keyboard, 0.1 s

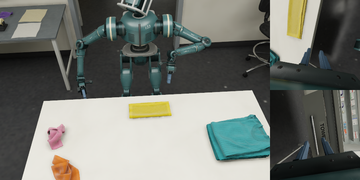R -477 1595 1495, 29 19 -94, 6 -98 -18, 43. L 202 1409 1472, -13 83 -54, -3 55 84, 29. Base. Camera 2281, -3 71 70, 100 4 0

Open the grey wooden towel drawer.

R> d1 f1 s6
